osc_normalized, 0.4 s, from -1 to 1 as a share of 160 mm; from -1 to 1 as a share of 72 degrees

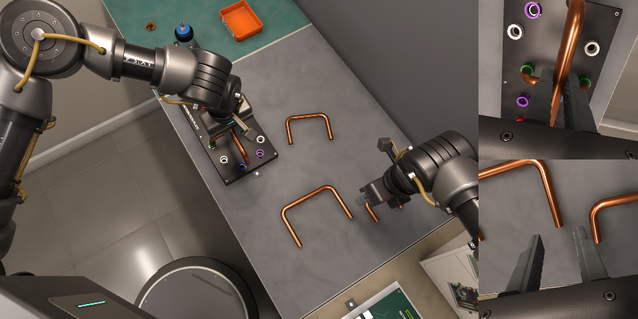R 565 -299 965, -10 13 -99, 78 -61 -16, 32. L 564 65 993, 6 -8 -100, -81 58 -10, 13. Base. Camera 271 -113 1745, 30 16 -94, 44 -90 -2

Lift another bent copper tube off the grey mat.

[-0.011, -0.322, -0.144, -0.081, -0.067, 0.025, 0.42, 0.013, 0.058, -0.164, 0.040, 0.041, 0.020, 1.00, 0.000, 0.000, 0.000]
